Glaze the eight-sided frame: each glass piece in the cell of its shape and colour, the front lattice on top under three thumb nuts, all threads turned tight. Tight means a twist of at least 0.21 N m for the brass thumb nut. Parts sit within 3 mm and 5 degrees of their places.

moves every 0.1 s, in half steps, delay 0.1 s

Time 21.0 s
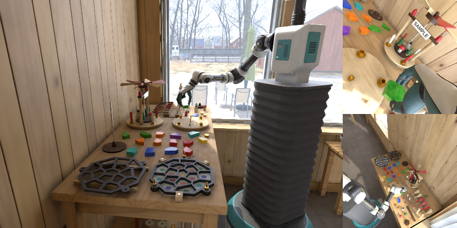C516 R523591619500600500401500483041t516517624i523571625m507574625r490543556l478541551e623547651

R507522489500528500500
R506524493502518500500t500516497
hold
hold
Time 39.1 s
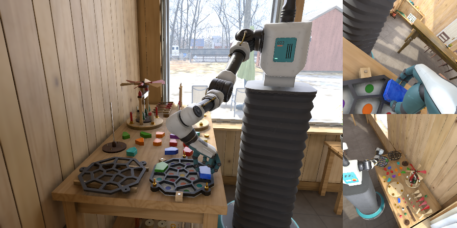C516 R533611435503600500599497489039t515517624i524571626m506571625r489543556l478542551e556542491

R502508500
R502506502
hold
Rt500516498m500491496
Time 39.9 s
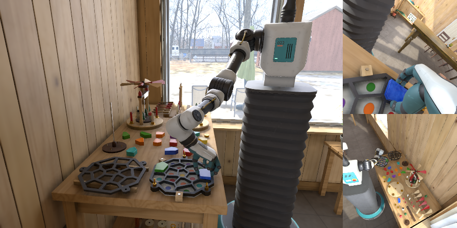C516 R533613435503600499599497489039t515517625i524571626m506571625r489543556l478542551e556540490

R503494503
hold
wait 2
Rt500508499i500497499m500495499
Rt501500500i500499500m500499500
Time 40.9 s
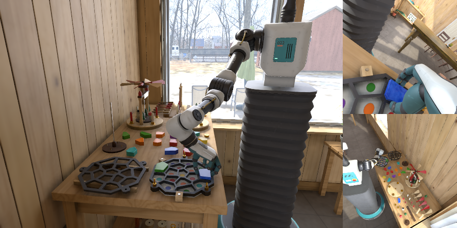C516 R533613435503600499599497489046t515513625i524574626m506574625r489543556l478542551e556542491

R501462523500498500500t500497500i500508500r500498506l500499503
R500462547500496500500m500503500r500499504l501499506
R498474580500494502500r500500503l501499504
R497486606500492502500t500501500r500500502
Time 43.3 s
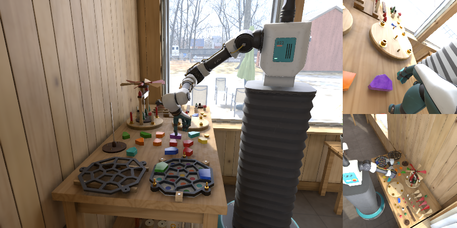C516 R511607530500600500562500579061t515509625i524585626m506584625r490540566l478539559e535534573

R480496534500476500500
R486496524502484500500
R495498511
R499498504
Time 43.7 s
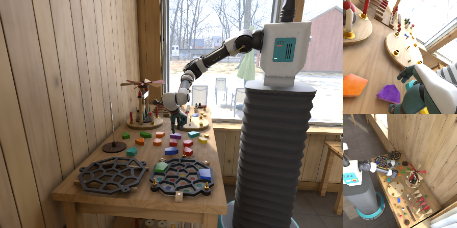C516 R507608538500600500547500588061t515509625i524585626m506584625r490540566l478539559e533528577

hold
R502496498500500500500
hold
hold
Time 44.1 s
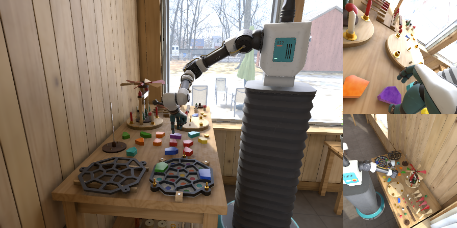C516 R506608538500600500546500589061t515509625i524585626m506584625r490540566l478539559e533527577

R500514500500500502500t500504499i500496499m500495500
R500528500
R502534500t500504500i500495500m500495500
R502524498t500505500i500495500m500495500
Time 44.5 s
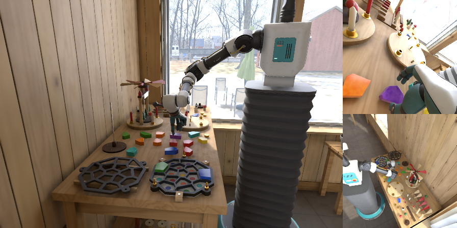C516 R506611538500600500546500589054t515512624i524581625m506580625r490540566l478539559e535531577

R502514498i500495500m500495500
R500506498t500504500i500495500m500495500
Rt500504500i500495500m500495500
Rt500504500i500495500m500495500
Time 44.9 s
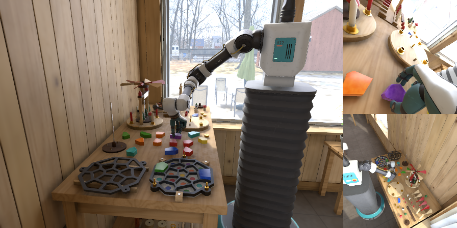C516 R506615538500600500546500589042t515517624i524574625m506574625r490540566l478539559e539537575

R502496498t500504500i500495500m500495500
Rt500499500i500496500m500501500
Ri500496500m500501500
Rt500504500i500499500m500497499
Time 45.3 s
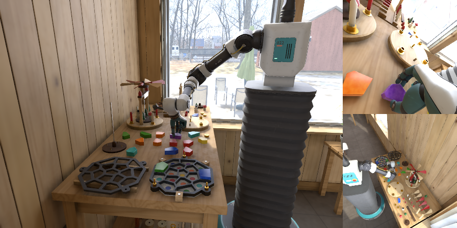C516 R506614538500600500546500589040t515516624i524570625m506573625r490540566l478539559e539537575

Rt500511499i499498500m500494499r500501498l501500498
Rr500500497
Rt501511498i499497499l501500497
Ri499496498m500495498r500500497
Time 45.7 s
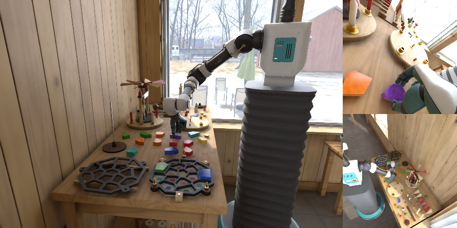C516 R506614538500600500546500589038t515518625i524570626m506572626r490540564l479539558e539537575

Rm500494498r500500497l501500498
R501498496i500495499l500500498
Rt500511498r500500497l500500498
Rl500500498
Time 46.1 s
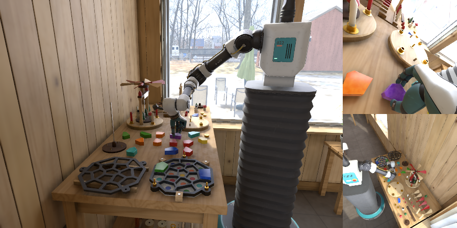C516 R506615538500600500546500589037t516519624i524570625m506571625r490540561l479539555e539537575

Rr500501497l500501498
Ri499495499l500501498
Rt500512498
R502488498m500493498r500501499l500501499
R502474498l500501499
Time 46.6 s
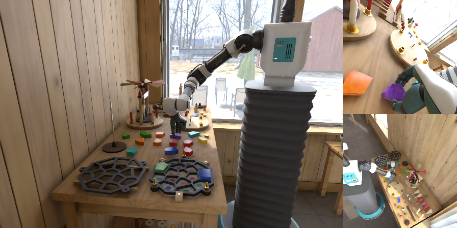C516 R506614538500600500546500589037t516519624i524570625m506571625r490541557l478541552e539537575

R501452494500506500500t500513498r499501499
R501432486500514500500i499494499r499501499l500501499
R504428474500524500500t500514498
R508440465500534498500r500501499
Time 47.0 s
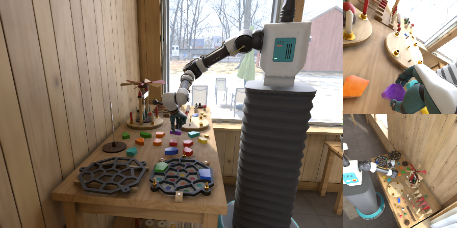C516 R506604536499600500552501585037t515519624i524570625m507571625r490542556l478542551e529523576

R509462459500542498500
R508478457500544500500
R507488459500544500500
R507494459500544500500
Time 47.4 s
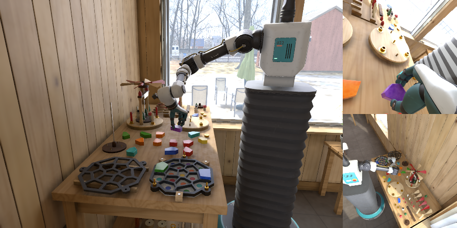C516 R507600529499600500571500570037t515519624i524570625m507571625r490543556l478542551e527520573

R507498459498544500500
R507498459498544500500
R507496459498544500500
R507496459500544500500
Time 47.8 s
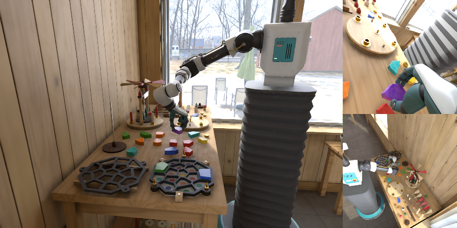C516 R509600521500600499590500544037t515519624i524570625m507572625r490543556l478542551e527525570

R507496459500544500500
R508496457500544500500
R507496459500544500500
R507496459500544500500
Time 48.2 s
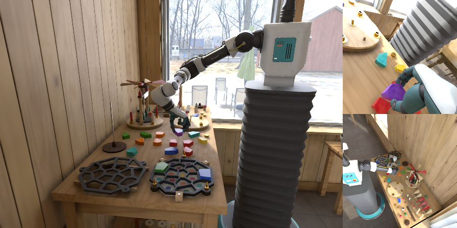C516 R510600513500600500599500516037t515519624i524570625m507571625r490543556l478542551e527526568

R507496459500544500500
R507496459498542502500
R507496459498542502500
R507496459500544500500
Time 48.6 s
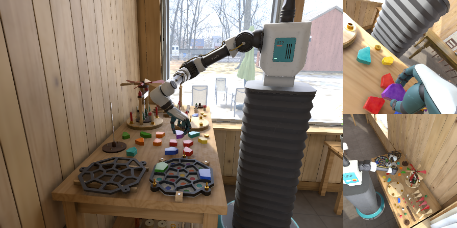C516 R511600505499600500599500488037t515519624i524570625m507572625r490543556l478542551e527526567

R507496459500544500500
R507496459500544500500
R509496459500544500500
R509496459500544500500
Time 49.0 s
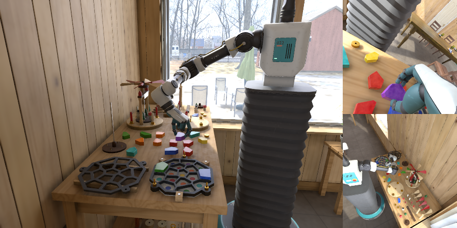C516 R512600499500600500593500463037t515519624i524570625m507572625r490543556l478542551e527525568

R507496459498544502500
R507496459498544502500
R507496459500542500500
R507496459500542500500
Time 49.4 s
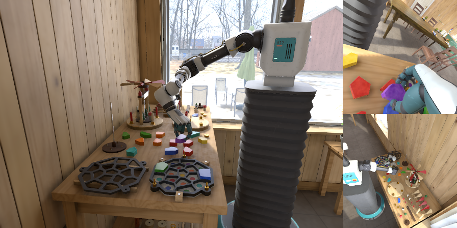C516 R513599490500600500576500435037t515519624i524570625m507572625r490543556l478542551e527525569

R507496459500544500500
R507498459500544502500
R510498457500544502500
R508496457498544502500
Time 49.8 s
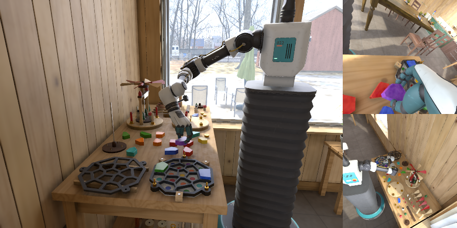C516 R514600483500600501558501419037t515519624i524570625m507572625r490543556l478542551e529527570

R508496457498544500500
R507496459500544500500
R508496457500544500500
R507496459500544500500
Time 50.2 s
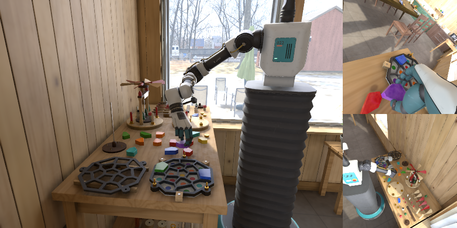C516 R515599475500600500533500405037t515519624i524570625m507571625r490543556l478542551e533534570

R507496459500544500500
R509496459500544502500
R509498459500544502500
R507500459500544502500
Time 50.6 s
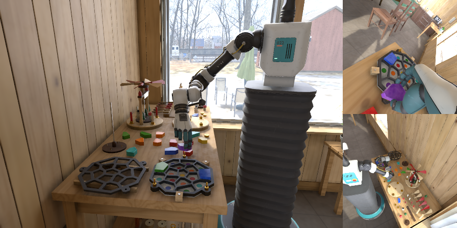C516 R516599467500600500501500400037t515519624i524570625m507572625r490543556l478542551e545548565

R507508459500542500500
R506518464500536500500
R506530473500528500500
R504534484502516502500
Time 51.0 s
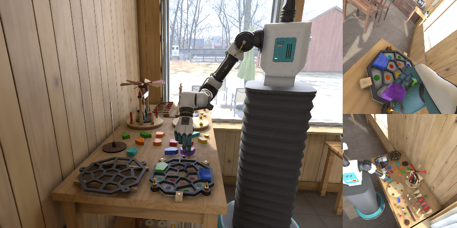C516 R517602461500600500478500402037t515519624i524570625m507572625r490543556l478542551e554557557

R502526492502508502500
R502512498
hold
hold
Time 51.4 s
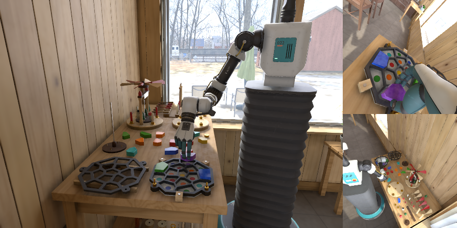C516 R517607459500600501473500404037t515519624i524570625m507572625r490543556l478542551e560561553

hold
R502508498
R503518497
R500520498
R500514498
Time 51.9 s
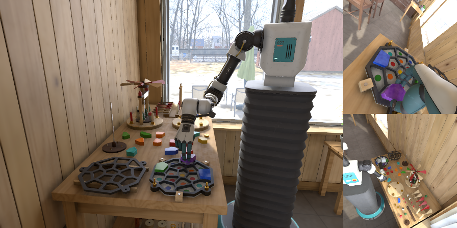C516 R517610459500600501473501404037t515519624i524570625m507572625r490543556l478542551e561562552

R500510500
R502510498
R502508498
R502506498
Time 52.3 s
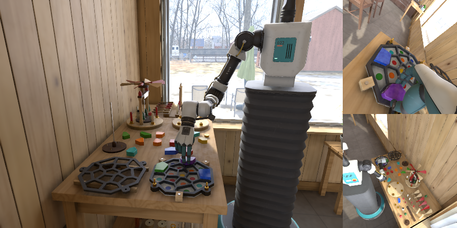C516 R517612459500600501473500404037t515519624i524570625m507572625r490543556l478542551e562563552

hold
R502500500
hold
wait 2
Rt500511498i500496499m499494499
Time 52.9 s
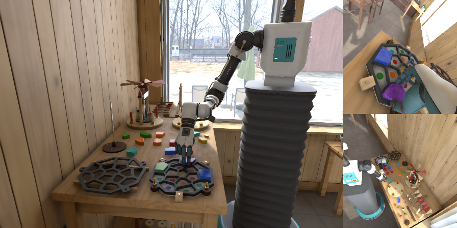C516 R517613459500600501473500404037t515519624i524570625m507572625r490543556l478542551e562563551

Rt500504500i500499500m500498500
Rt500499500i500501500m500501500
R502494498t500497500i500503500m501503500
R502482500t500495500i500505500m500505500
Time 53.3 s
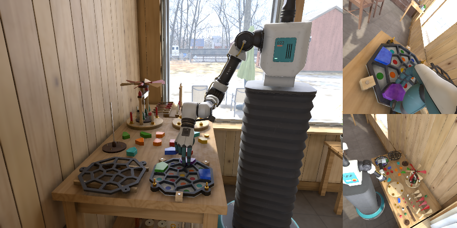C516 R517613459500600501473500404040t515518625i524571625m506573626r490543556l478542551e562563551

R499466504500498500500t500487500i500515500m500514500r500500503l500498503
R487448520500490500500t500491500i500513500m500511500r500499504l500499503
R477438540500482500500t500495500i500508500r500498507l501498506
R463448565500470500500r500499504l501499502
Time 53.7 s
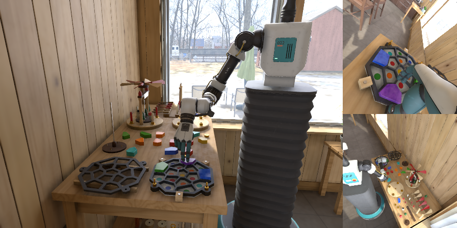C516 R516606461499600500477500403063t515507625i524585625m507585626r490542559l478541553e559561554

R452466584500462498500r500500504l501498503
R446484592500458498500r500500502l501499503
R446496592500458498500r500500502
R450512583500462500500r500500502
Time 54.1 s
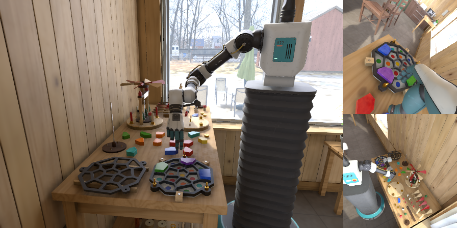C516 R506601477500600500501500400063t515508625i524585625m507586626r490541564l479539558e538539571

R458522568500468500500l500500501
R473530545500478500500r500499501
R489528522r500499501
R501520506500496498500
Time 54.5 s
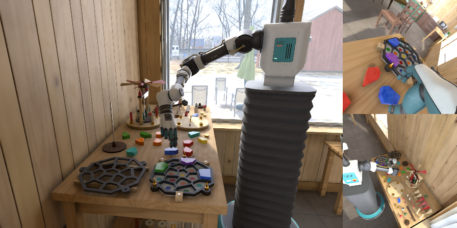C516 R499607489499600500520500402063t515508625i524585625m507586626r490540566l479539559e529523574

hold
hold
R502498500500500500500
hold
hold
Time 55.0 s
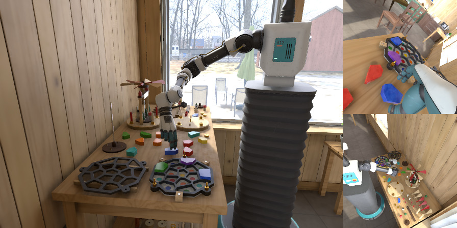C516 R499608489500600500521500402063t515508625i524585625m507586626r490540566l479539559e530525574

R502496498
R502504498t500504500i500495500m500495500
R502520500
R502532500i500495500m500495500
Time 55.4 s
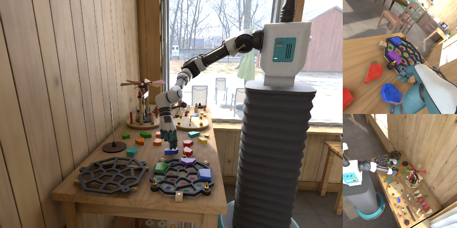C516 R499609489500600500521500402059t515509625i524583626m507583626r490540566l479539559e530525574

R502530498t500503500i500495500m500494500
R502520498t500504500i500495500m500494500
R502510498i500495500m500494500
Rt500504500i500495500m500494500
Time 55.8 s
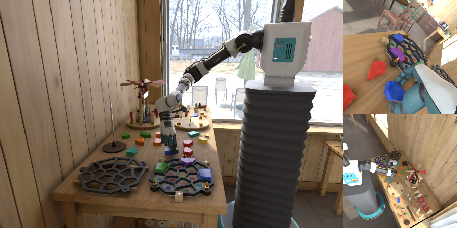C516 R499614489500600500521500402048t515513625i524577626m507576626r490540566l479539559e533532572

Rt500504500i500494500m500494500
Rt500505500i500494500m500494500
Rt500505500i499499500m500494500
Rt500500499m500494500
